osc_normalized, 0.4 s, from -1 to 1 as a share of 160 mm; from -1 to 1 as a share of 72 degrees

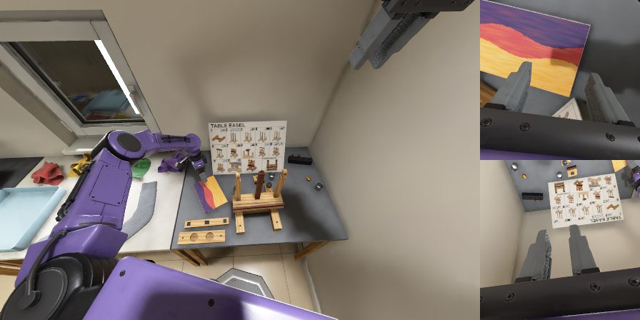R 465 -118 694, 32 12 -94, -34 94 0, 26. L 554 331 72, -17 -15 -97, 71 66 -23, 70. Base. Camera 125 18 787, 63 15 -77, 23 -97 0

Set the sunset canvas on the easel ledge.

[-0.043, 0.205, -0.252, 0.090, 0.186, 0.114, -0.07, -0.002, 0.001, 0.002, 0.000, 0.000, 0.000, -0.48, 0.000, 0.000, 0.000]
